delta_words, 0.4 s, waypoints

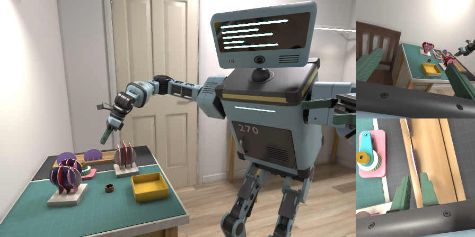R -348 296 962, -49 85 -17, -33 0 94, 18. L 330 88 497, -100 7 -2, -3 -10 99, 110. Base. Camera 1205, 0 20 98, 100 1 0

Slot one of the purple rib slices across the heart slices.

R left 5 down 64 near 1 tipaway 0 L right 0 B500500500
